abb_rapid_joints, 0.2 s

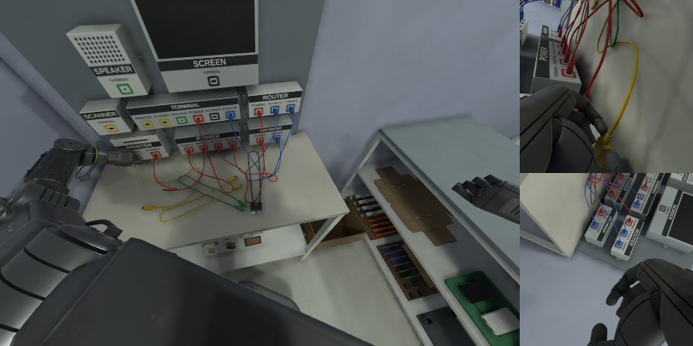R joints -18 65 26 118 99 -40 -103, 502 -359 1119, 90 -8 -42, 9 100 0, 13, tips 15 22 90, 15 57 91, 6 36 62, -8 34 55, -18 33 50. L joints 3 67 6 39 115 -71 -130, 385 682 906, 41 25 -88, -53 85 0, 12, tips 14 -22 91, 15 -56 92, 6 -37 61, -8 -34 54, -18 -33 48. Torso joints 795. Base. Head 21 52. Camera 122 27 1458, 58 22 -79, 35 -94 0
T_ROB_R: MoveAbsJ [-18.0,65.4,25.5,118.0,99.3,-39.6,-103.1], vmax, fine, tool0;
T_ROB_R: g_MoveTo 12.9;
T_ROB_R: Set_thumb [14.6,21.5,90.5];
T_ROB_R: Set_index [14.5,57.5,91.2];
T_ROB_R: Set_middle [5.7,36.5,62.4];
T_ROB_R: Set_ring [-8.2,33.7,55.4];
T_ROB_R: Set_little [-17.7,32.7,49.8];
T_ROB_L: MoveAbsJ [3.5,66.9,6.1,38.9,114.7,-71.0,-130.4], vmax, fine, tool0;
T_ROB_L: g_MoveTo 11.9;
T_ROB_L: Set_thumb [13.8,-21.9,90.9];
T_ROB_L: Set_index [14.8,-56.0,91.8];
T_ROB_L: Set_middle [5.5,-36.8,60.6];
T_ROB_L: Set_ring [-8.1,-33.7,53.6];
T_ROB_L: Set_little [-18.2,-32.8,48.3];
Set_torso [794.6];
Set_base [0.0,0.0,0.0];
Set_head [20.5,52.0];

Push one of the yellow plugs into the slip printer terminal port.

T_ROB_R: g_MoveTo 13.2;
T_ROB_R: Set_thumb [14.7,21.0,90.1];
T_ROB_R: Set_middle [5.7,36.5,62.1];
T_ROB_R: Set_ring [-8.2,33.8,55.1];
T_ROB_R: Set_little [-17.9,33.1,49.4];
T_ROB_L: MoveAbsJ [3.7,66.8,6.0,38.8,114.6,-71.1,-130.4], vmax, fine, tool0;
T_ROB_L: g_MoveTo 11.0;
T_ROB_L: Set_thumb [14.3,-23.4,90.9];
T_ROB_L: Set_index [14.8,-54.4,91.8];
T_ROB_L: Set_middle [5.5,-36.6,61.5];
T_ROB_L: Set_ring [-8.1,-33.8,55.2];
T_ROB_L: Set_little [-18.0,-32.8,49.9];
Set_base [-0.1,0.0,0.0];
